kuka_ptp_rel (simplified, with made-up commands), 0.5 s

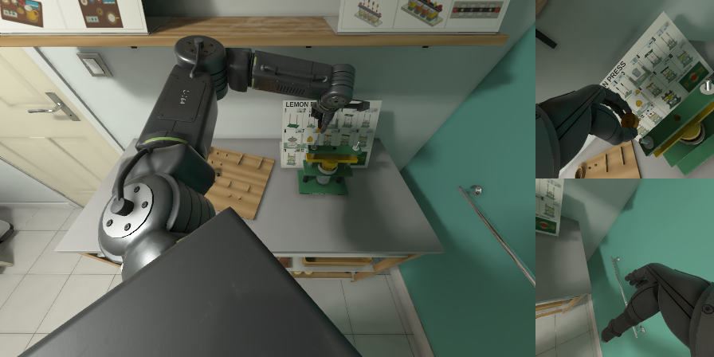R joints 133 57 -118 114 -97 68 -122, 521 -229 405, 0 0 -100, 100 0 0, 81, tips 13 -10 103, 18 89 104, 3 90 105, -11 90 102, -24 88 86. L joints 108 53 -111 100 62 -81 91, 579 310 292, -1 0 -100, -76 -65 1, 23, tips 13 -22 104, 20 -57 105, 6 -57 105, -9 -35 47, -18 -35 43. Torso joints 818. Base. Head 48 52. Camera 105 56 661, 41 46 -79, 74 -67 0

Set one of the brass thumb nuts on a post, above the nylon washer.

R: PTP_REL {A1 -0.07, A2 0.01, A3 -0.03, A4 0.16, A5 -0.17, A6 -0.04, A7 0.19}
L: PTP_REL {A1 1.26, A2 -24.38, A3 -9.76, A4 -23.16, A5 12.30, A6 5.52, A7 4.88}
L: GRIP(8.1)
SET_torso({t1 1.1})
